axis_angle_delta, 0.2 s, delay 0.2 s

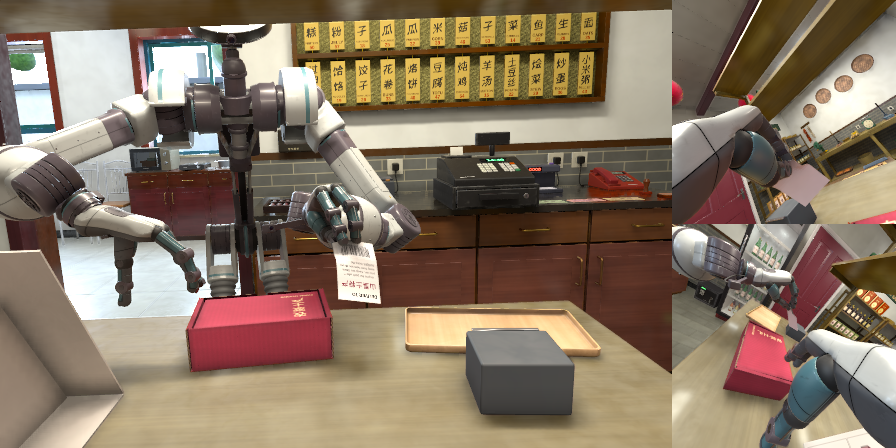R 766 -154 125, 10 23 -97, 36 90 25, 119, tips 21 -14 152, 30 130 154, 6 130 155. L 818 166 197, 85 18 -50, -49 -10 -87, 0, tips 21 -50 153, 29 -67 155, 6 -68 154. Base. Camera 1620 1 386, -96 18 -19, 19 98 -4

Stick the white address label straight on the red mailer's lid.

right position: 0.0 0.0 0.0; thumb: 0.0 0.0 0.0; index: 0.0 0.0 0.0; middle: 0.0 0.0 0.0
left position: -3.1 -6.9 -0.5; rotation: 0.05 -0.25 0.97 1.9; thumb: 0.0 -0.2 -0.1; index: 0.1 0.1 -0.1; middle: 0.0 -0.1 0.0
base: 0.0 0.0 0.0
